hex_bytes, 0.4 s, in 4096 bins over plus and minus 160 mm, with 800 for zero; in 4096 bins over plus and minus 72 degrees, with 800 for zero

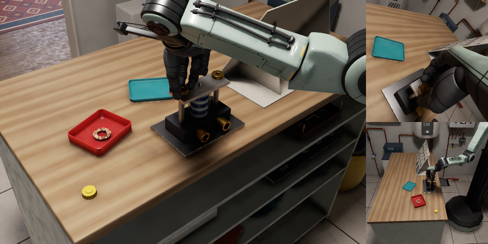R 9 480 737, 0 100 0, 39 0 92, 29, tips 20 31 148, 31 80 150, 7 79 149, -13 52 68. Camera 628, 1 62 79, 100 -2 0

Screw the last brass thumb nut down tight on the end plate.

7FF7FA80080880243FBC07F17F98067F380B8008078128008017D3884
